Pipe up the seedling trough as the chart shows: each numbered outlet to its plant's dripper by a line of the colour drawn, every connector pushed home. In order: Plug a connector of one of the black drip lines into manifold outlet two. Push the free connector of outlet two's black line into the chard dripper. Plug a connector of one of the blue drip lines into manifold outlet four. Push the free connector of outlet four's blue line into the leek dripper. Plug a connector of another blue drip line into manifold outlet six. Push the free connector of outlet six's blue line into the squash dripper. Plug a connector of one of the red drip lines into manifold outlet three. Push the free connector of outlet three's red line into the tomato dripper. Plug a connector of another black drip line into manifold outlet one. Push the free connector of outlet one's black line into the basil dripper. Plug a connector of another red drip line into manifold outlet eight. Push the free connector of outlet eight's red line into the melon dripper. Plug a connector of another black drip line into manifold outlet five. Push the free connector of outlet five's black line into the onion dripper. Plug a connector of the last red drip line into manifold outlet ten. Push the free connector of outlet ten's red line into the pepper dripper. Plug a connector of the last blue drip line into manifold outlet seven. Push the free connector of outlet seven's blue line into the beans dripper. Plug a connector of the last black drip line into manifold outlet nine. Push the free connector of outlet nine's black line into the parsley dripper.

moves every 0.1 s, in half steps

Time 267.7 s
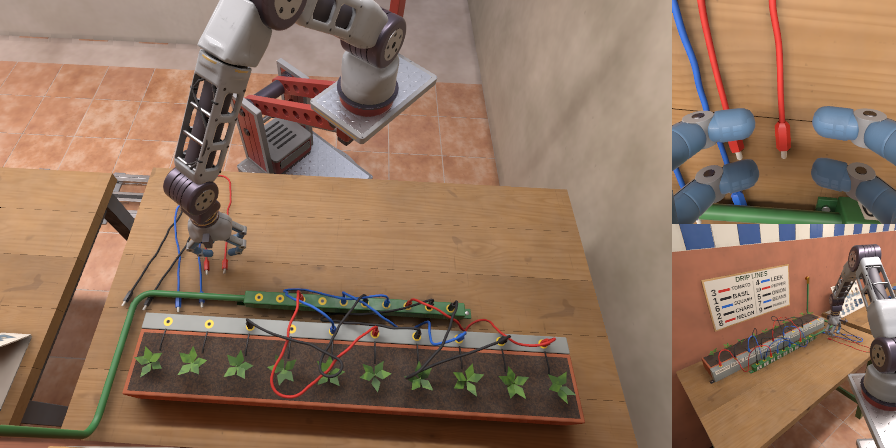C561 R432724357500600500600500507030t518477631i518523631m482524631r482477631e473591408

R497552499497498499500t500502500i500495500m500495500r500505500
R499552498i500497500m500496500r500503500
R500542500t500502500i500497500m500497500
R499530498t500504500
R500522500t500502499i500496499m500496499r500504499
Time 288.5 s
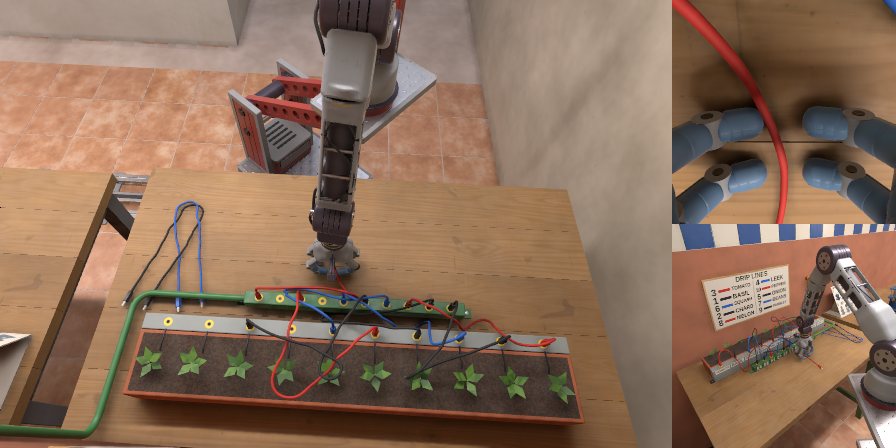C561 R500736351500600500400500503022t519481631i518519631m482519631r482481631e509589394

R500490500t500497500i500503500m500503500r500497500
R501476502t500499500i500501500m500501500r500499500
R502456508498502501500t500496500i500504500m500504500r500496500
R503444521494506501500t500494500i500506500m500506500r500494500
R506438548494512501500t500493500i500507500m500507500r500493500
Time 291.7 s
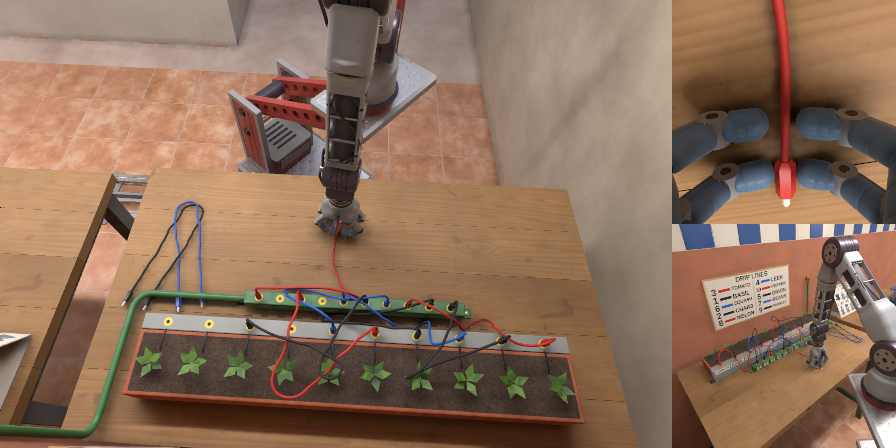C561 R505737379500600501403500522014t519485630i518514630m482514630r482486630e509581401

Rt500504501i500496501m500501501r500500501
Rt500503501i500496501
Rt500503501i500496501
Rt500503501i500496501
Rt500503501i500496501
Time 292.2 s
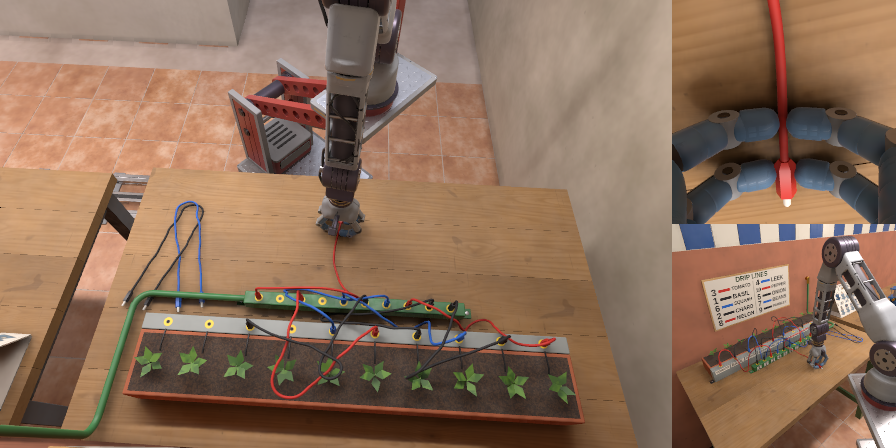C561 R505737379500600501403500522003t519491630i518509630m482514630r482487630e509581401

Rt500503501i500496501
Rt500503501i500496501
Rt500503500i500495500
Rt500499500i500499500m500499500r500501500
Rt500506496i500488493m500488494r500512494
Rt500514490i500478484m500478485r500522485
Rt500518486i500472478m500473479r500528479
Ri500473479m500474481r500526480
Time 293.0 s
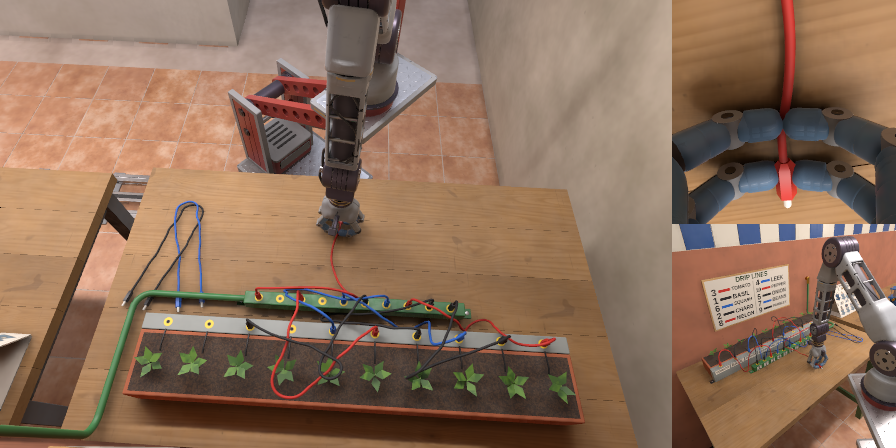C561 R505737379500600501403500522000t519492629i518507629m482512628r482489628e509582401

R501502502t500515490i500476483m500477485r500524484
R501496502t500513491i500479486m500480488r500521487
R499486503t500511493i500482489m500483491r500517491
R500474500t500512492i500481487m500482489r500518489
R500466500i500480486r500519488
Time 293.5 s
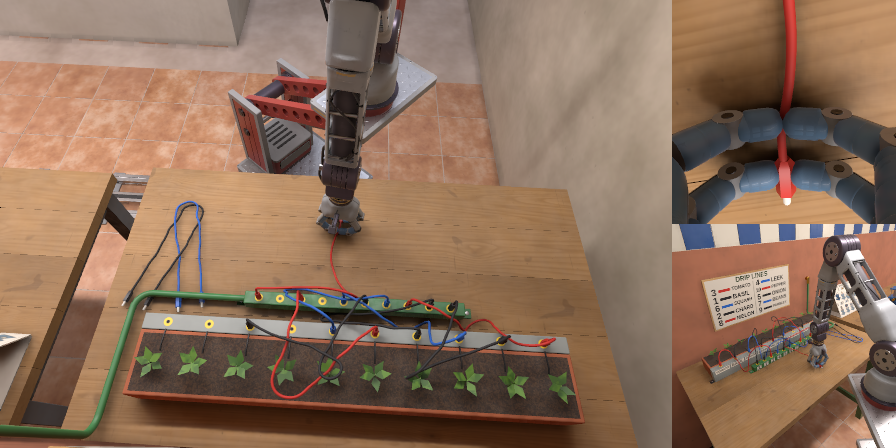C561 R505734380500600501403500522000t519492630i518507630m482511629r482489629e510579403

R500466500t500514491i500479485m500481488r500520487
R500474500m500480488r500521487
R500486500t500514490i500478484m500479487r500521486
Rt500515489i500477483m500478485r500522485
Ri500476482r500523484
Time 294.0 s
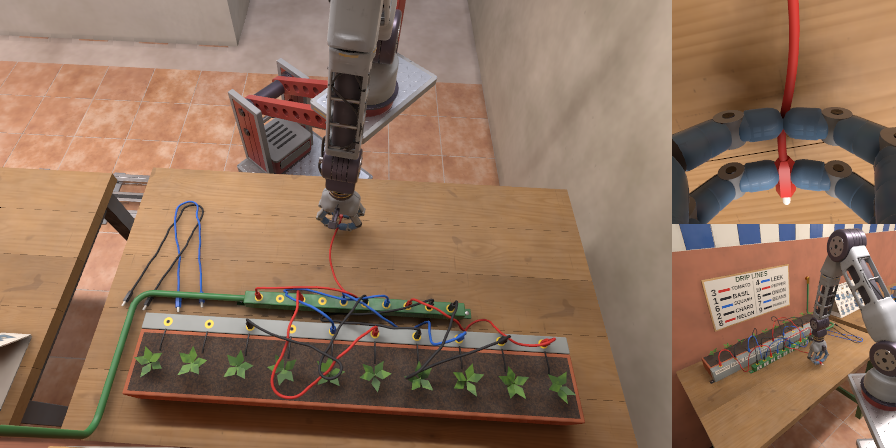C561 R505729380500600501403500522000t519493630i518507630m482511629r482489629e511575408

Rt500516489m500477484r500524484
R498490496498500501500t500516488i500475481m500476483r500524483
R498472492494500501500t500517488i500474480r500525482
R496438482486500502500t500517487i500473479m500475482r500526481
R492402468476500505500
R486378456466500507500t500518486i500472478m500474481r500527480
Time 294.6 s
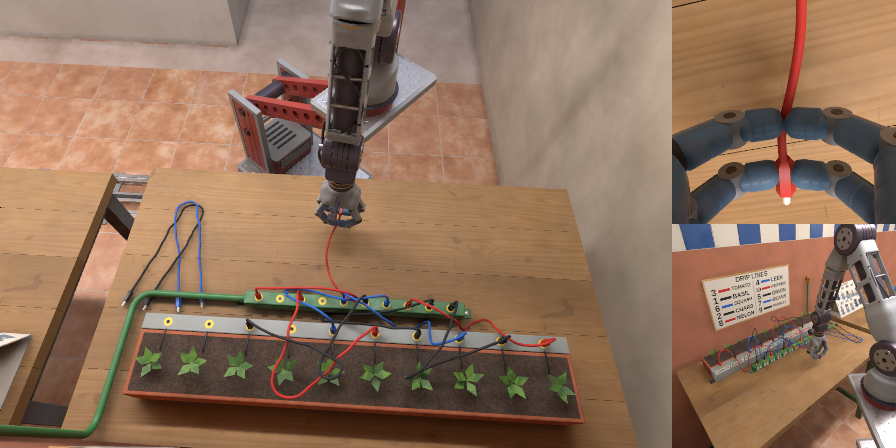C561 R504717376498600491403500522000t519493630i518508630m482511629r482489629e513567418

R480370447460502509500i500472477m500473480
R473372442455502512500r500527479
R470378439451500514500
R466386434449500513500
R461390430447500513500
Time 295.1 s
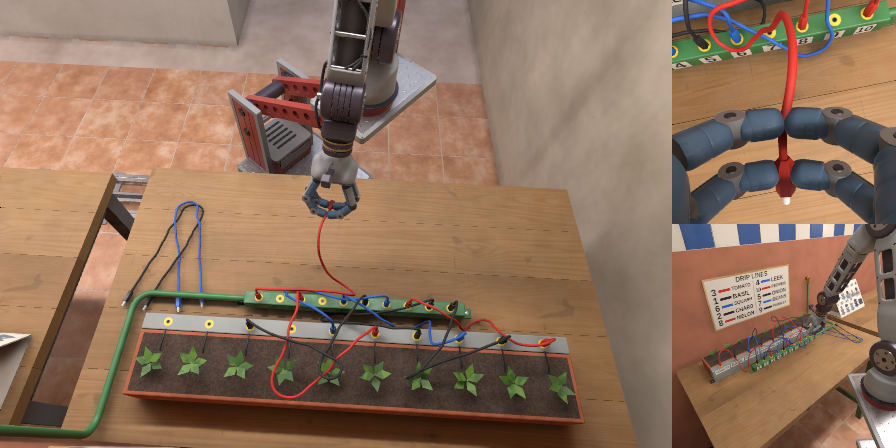C561 R497685360488588454403499523000t519493630i518508630m482511629r482489629e518555446

R455394426448500515500
R451400421446500516500i500471476
R447408414446500516500r500528479
R445418409445498519500
R441432404444496517500
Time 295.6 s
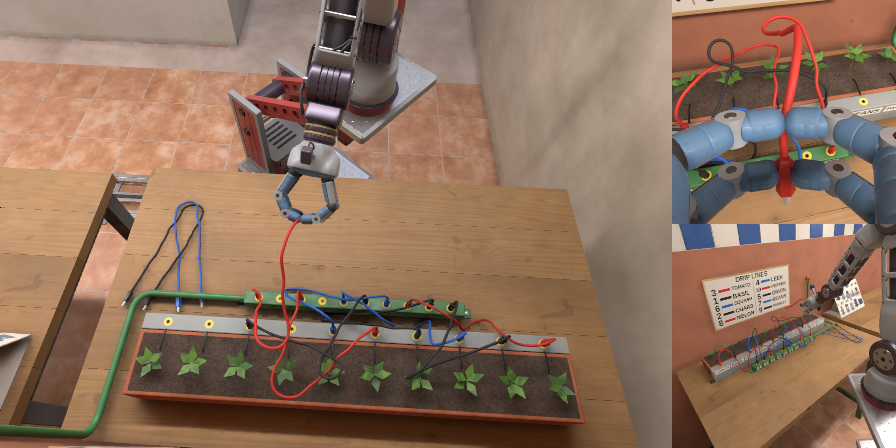C561 R484659338479555420403497523000t519494630i518508631m482511629r482489629e517554450

R438450399442494518500
R439478391439492517500
R446516391440490514500
R460560402444488508500
R478602424455486503500
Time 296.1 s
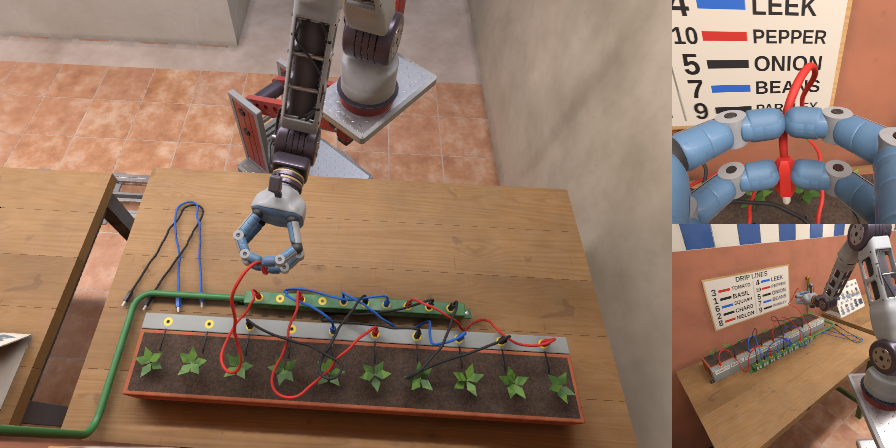C561 R470656311481508402402495518000t519494629i518508631m482511629r482489630e501569419

R499634445467484500500
R516650468480486496500
R528652485492488493500
R534636498503492492500
R529612502508494494500
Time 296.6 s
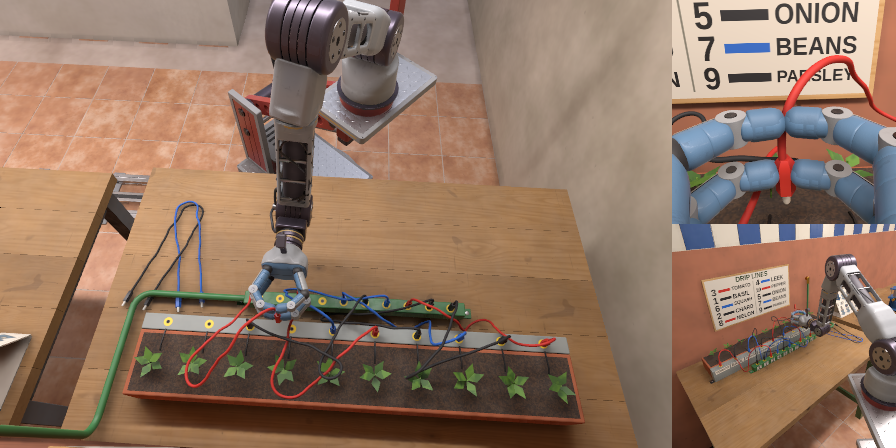C561 R474690304492494400400501508000t519494629i518508631m482511629r482489630e490602390

R524576504507496497500
R514544502505498498500
R507518501m500473479
hold
hold
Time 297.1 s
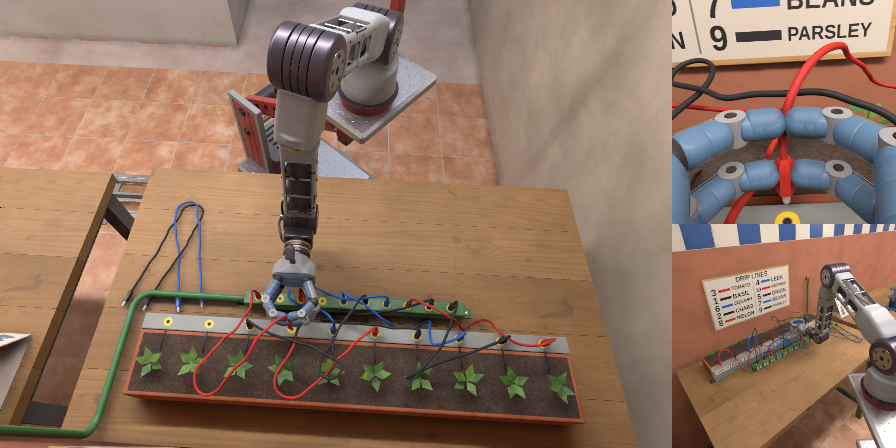C561 R478701304494498400400503506000t519494629i518508631m482511630r482489630e489609386

hold
R500508504501500502500
R501516506
R502520505503500501500
R502518504
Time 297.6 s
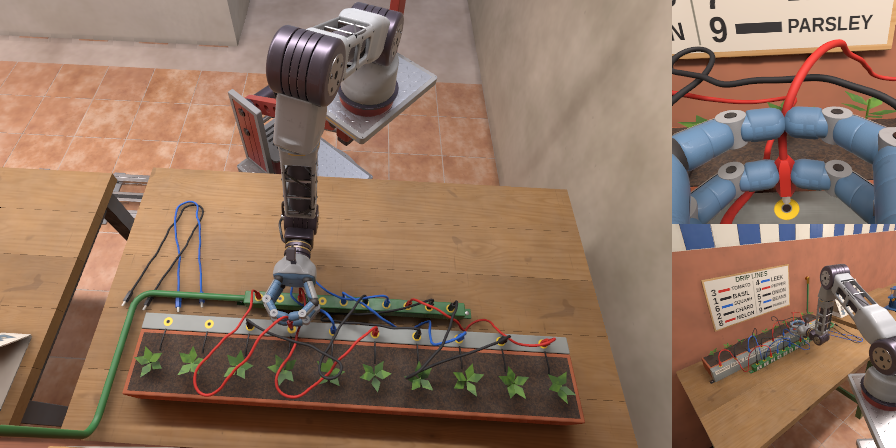C561 R478704305494500400400502506000t519494629i518508631m482511630r482489630e489610385

R500514500501500502500
R499512498
R500508496
R501510497
R500510500
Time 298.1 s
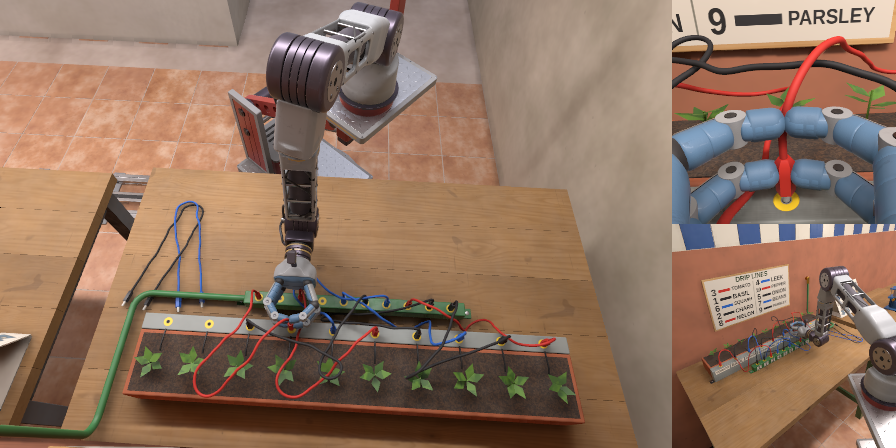C561 R478706305494500400400502506000t519494629i518508631m482511630r482489630e489613384

R500512500
R500518500
R501522502
R499526503
R499530503
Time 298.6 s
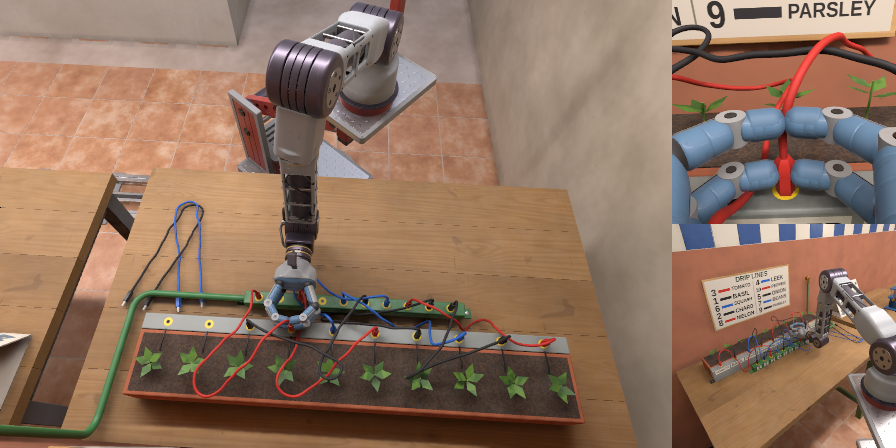C561 R478709305494499400400502506000t519494629i518508631m482511629r482489630e488615383

R502522504
R502522504
R501514502
R501508502
R501504502
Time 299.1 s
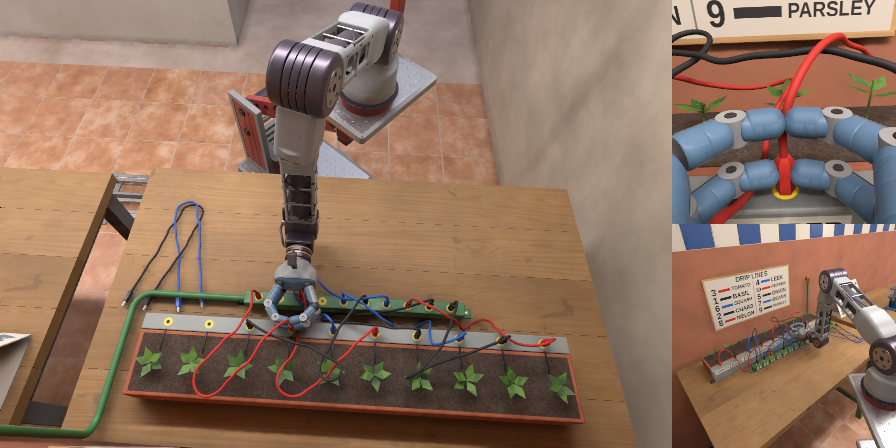C561 R478709305494500400400502506000t519494629i518508631m482511630r482489630e488615383

R500500500
hold
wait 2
Rt500512491i500478483m500479486r500522486
R500502500t500500497i500494494m500492495r500508495
Rt500492500i500506499m500503500r500497500
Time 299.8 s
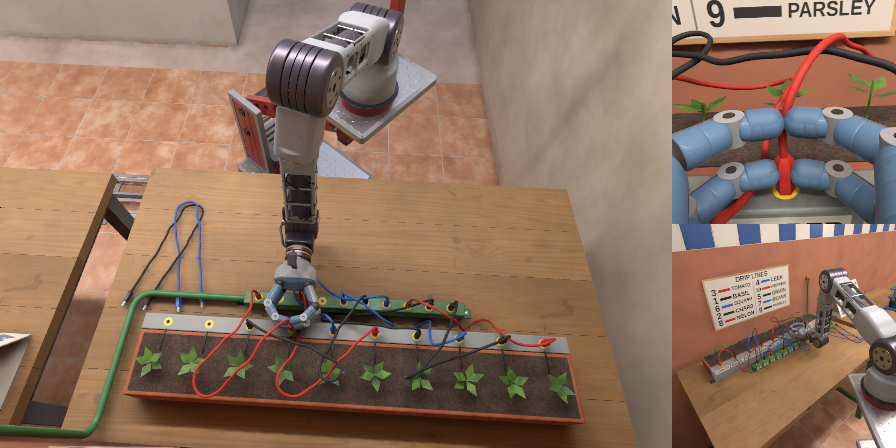C561 R478709305494500400400502506000t519492629i518508631m482511630r482489630e488615383

Rt500491501i500508499m500505501r500495501
Rt500491502i500509500m500505501r500495501
Rt500496501i500505500r500496501
Rt500500501i500501501m500501501r500497501
R501500502t500501500
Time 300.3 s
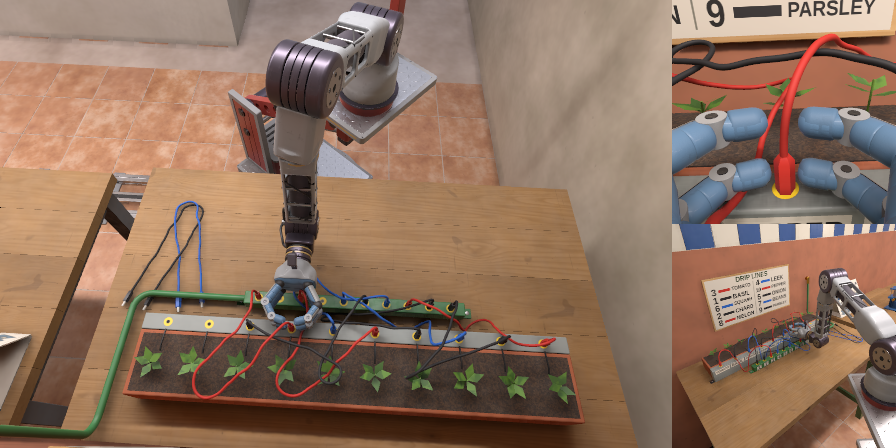C561 R478709305494500400400502506017t519484631i518516631m482516631r482483631e488615383

R502500508
R501500517t500499500i500501500m500501500r500498500
R500498529t500496500i500504499m500504499r500495499
R501496537t500498500i500502500m500501500r500497499
R503492549t500496500i500504500m500504500r500495499
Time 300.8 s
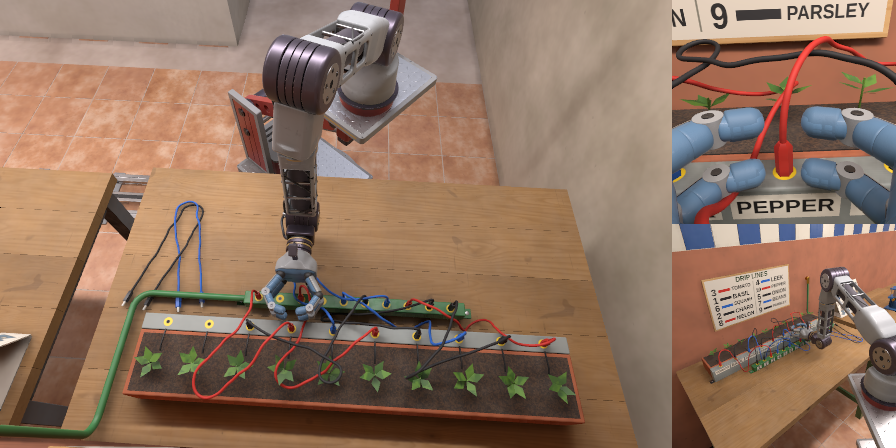C561 R478708311494500400400502506021t519481631i518518631m482518631r482479631e487614384

R504488562t500494500i500507500m500506500r500492499
R505480588t500491501i500510500m500510500r500488499
R506474609501500502500r500489499
R507470616505500506500t500496500
R502470605512500517500
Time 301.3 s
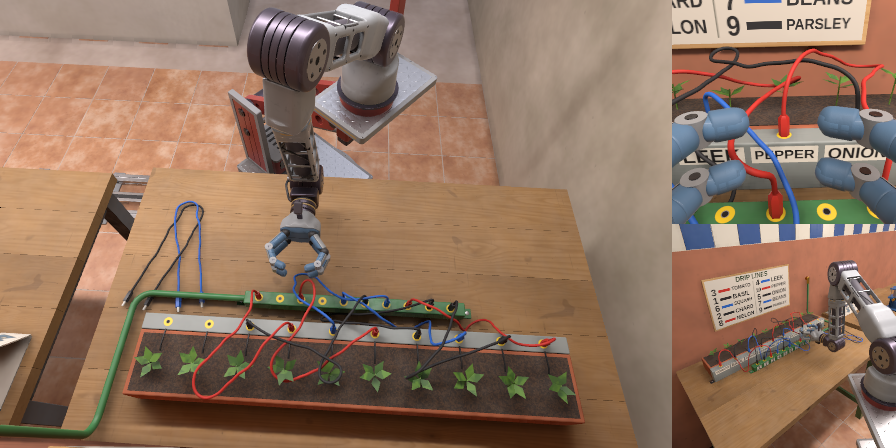C561 R480702335493502400400499507040t519472631i518528631m482528631r482466630e482607390

R491476577525500535500r500501500
R479482551537502551500r500505501
R467488539544502561500
R457496540548502562500
R448502541549498559500r500502500
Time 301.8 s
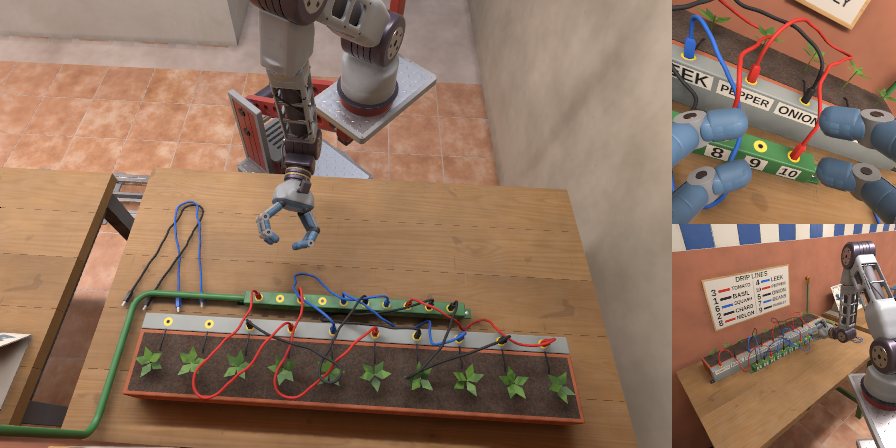C561 R472700348484531406412453499041t519472631i518528631m482528631r482471631e482587406

R447506542550496556500
R441508545550494552500r500501500
R439512545551492549500
R432514549554488546500
R432516549555486543500
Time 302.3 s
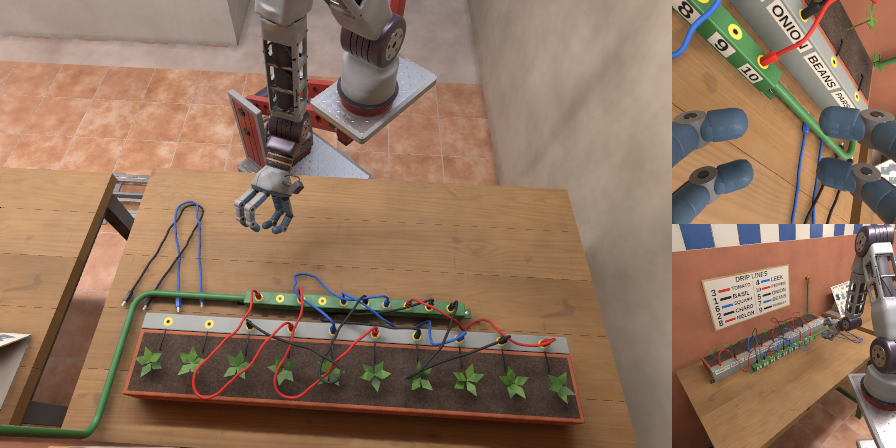C561 R456704360471559425441427465041t519472631i518528631m482528631r482472631e486574421

R427516551556484536500
R426520549558482531500
R421518554558480526500
R423520553557478520500
R428518550552478512500
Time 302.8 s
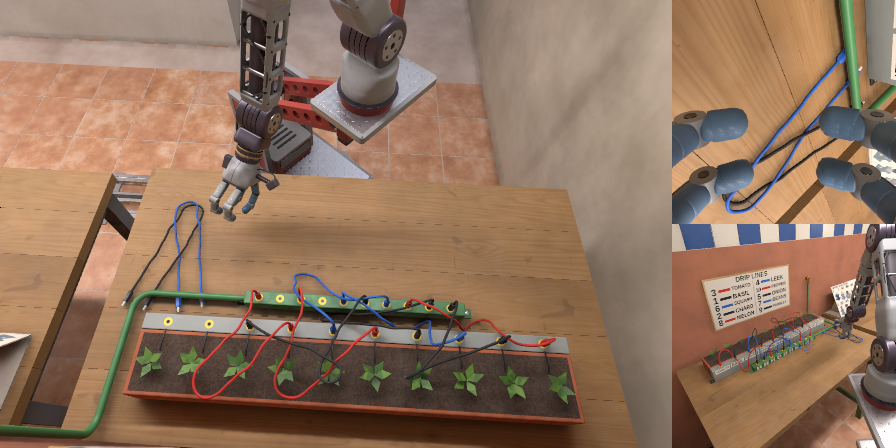C561 R437709375466582454468444424041t519472631i518528631m482528631r482472631e484570430

R434518543546480505500
R433518546545478502500
R428522549547474496500
R421524554546470490500
R421526554543466483500
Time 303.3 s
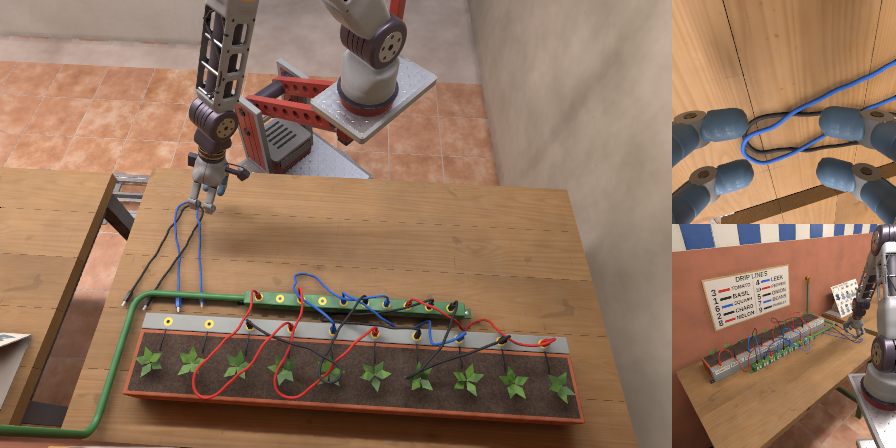C561 R419715388476596482487479403041t519472631i518528631m482528631r482472631e475573431

R427526551536466477500
R440532541530464473500
R450534534525468473500
R468534521517478479500
R483528512508490488500
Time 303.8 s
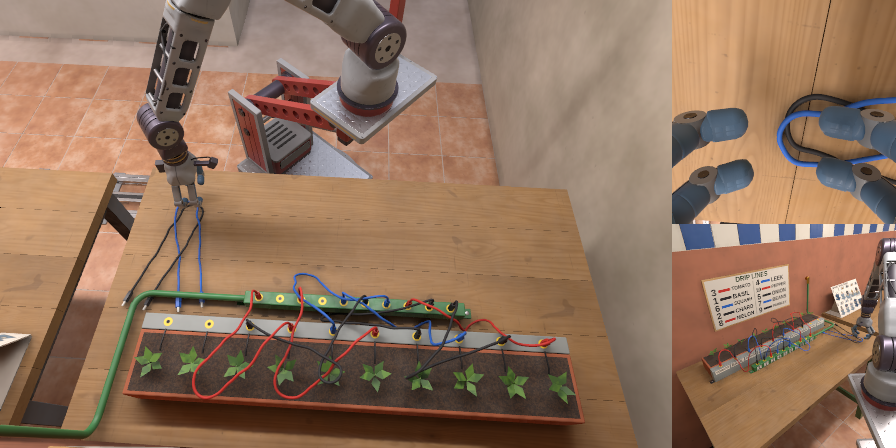C561 R407723398499600500511500401041t519472631i518528631m482528631r482472631e459585431

R495516504
R498508501
hold
hold
R496502502506500495500
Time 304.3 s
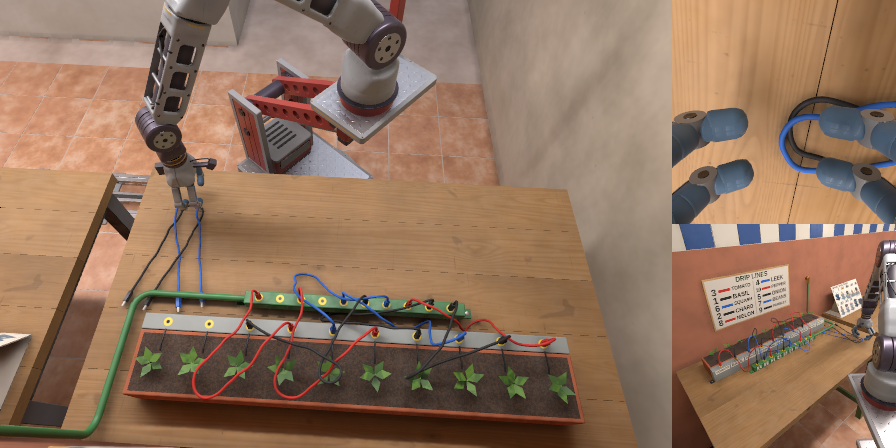C561 R407725398501600500511500401041t519472631i518528631m482528631r482472631e457588430

R493506503513500485500
R490512502521502475500
R488516503526502470500
R492524502521502475500
R497530503513502485500
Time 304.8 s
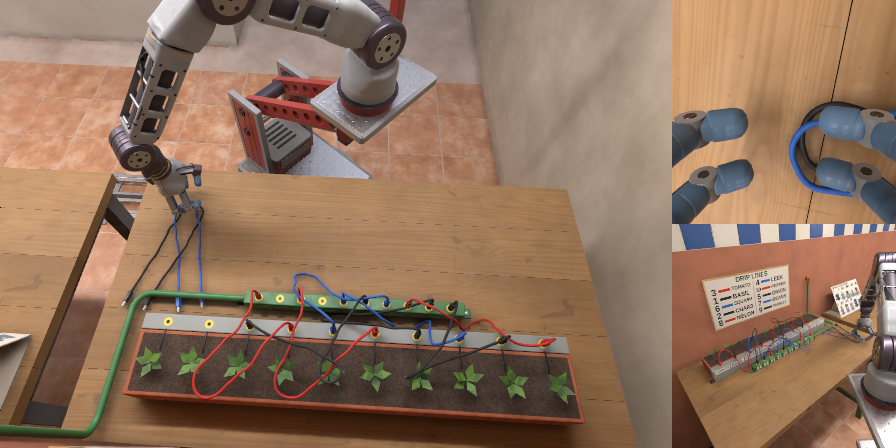C561 R405729399521596517511515402041t519472631i518528631m482528631r482472631e450599425

R502528504
R503522503
R503516503
R502512505
R507506525
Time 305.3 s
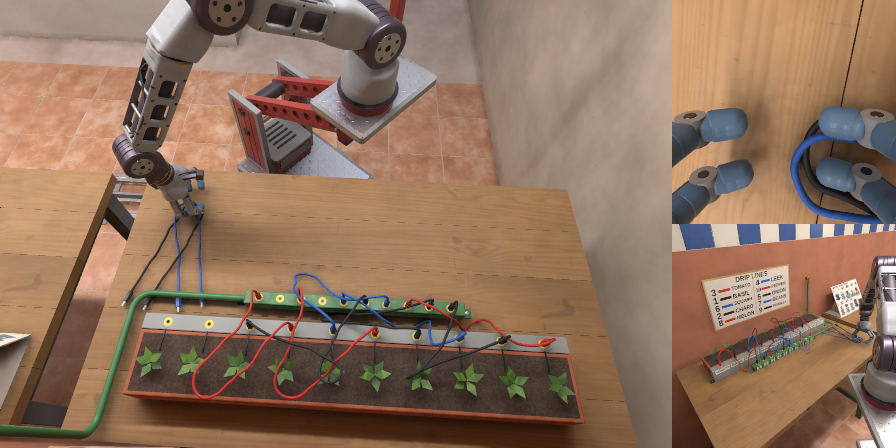C561 R406734401522596518511516402041t519472631i518528631m482528631r482472631e448603424

R513502547
R514498560
R514500560
R516502563m500493499
R515502561m500493499
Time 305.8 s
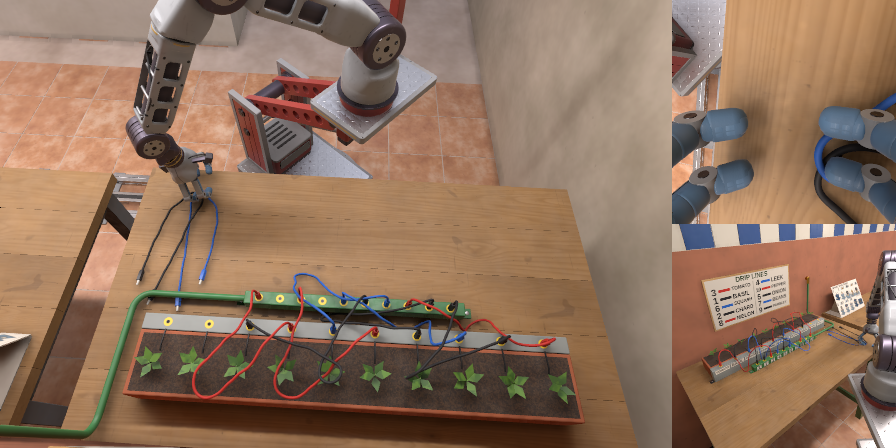C561 R410733415521596517512515402041t519472631i518528631m482534631r482472631e448598431

R518502562m500491499
R516500554m500492499
R512486512m500496499
R507470466500498500500m500500499
R511464427497486499500m500502500
